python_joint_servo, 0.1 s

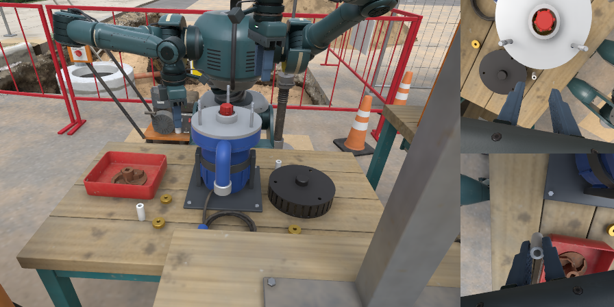R joints 110 49 -103 132 -79 83 -29, 322 -158 868, -1 0 -100, 94 35 -1, 16. L joints 129 27 -99 98 -54 95 0, 393 78 1046, 0 -1 -100, -94 -35 0, 35. Torso joints 263. Base. Camera 1110 24 1260, -85 -2 -53, -4 100 3
right.servo_j([1.912, 0.851, -1.792, 2.305, -1.373, 1.456, -0.512])
right.gripper.move(0.016)
left.servo_j([2.253, 0.476, -1.724, 1.706, -0.948, 1.649, -0.005])
left.gripper.move(0.035)
torso.move(0.263)
base.move(0.000, 0.000, 0.000)

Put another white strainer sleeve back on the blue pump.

right.servo_j([1.994, 0.836, -1.715, 2.259, -1.238, 1.531, -0.437])
right.gripper.move(0.000)
left.servo_j([2.317, 0.647, -1.773, 1.876, -0.934, 1.646, 0.247])
